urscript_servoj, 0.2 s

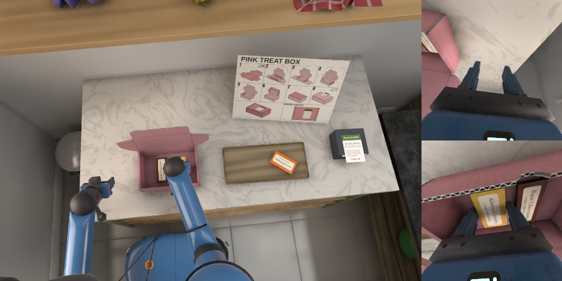R joints -19 2 92 -3 -83 17, 476 -90 21, 20 1 -98, -5 100 0, 64. L joints -8 -18 125 -5 -79 10, 420 188 115, 47 3 -88, -5 100 0, 50. Torso joints 787. Base. Camera 178 -208 1292, 31 -1 -95, -5 -100 0
servoj([-0.3370, 0.0431, 1.6097, -0.0552, -1.4562, 0.2910]) # right
rq_move(80) # right
servoj([-0.1417, -0.3182, 2.1823, -0.0938, -1.3785, 0.1809]) # left
rq_move(119) # left
set_torso([0.787])
set_base([0.000, 0.000, 0.0000])

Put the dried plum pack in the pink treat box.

servoj([-0.3368, 0.0428, 1.6112, -0.0550, -1.4561, 0.2907]) # right
rq_move(58) # right
set_base([0.000, 0.000, -0.0001])
